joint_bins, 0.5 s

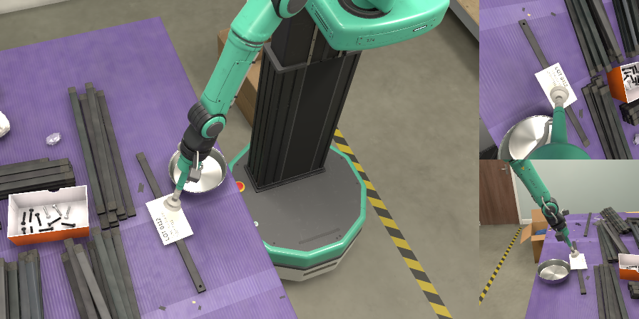R joints 71 60 20 73 11 5 116, 249 -547 54, 14 -36 -92, -33 -90 30, 40. Torso joints 876. Camera 924 -725 1286, -50 26 -83, 37 93 6

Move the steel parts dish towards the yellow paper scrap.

140 69 184 192 92 40 190 255 128
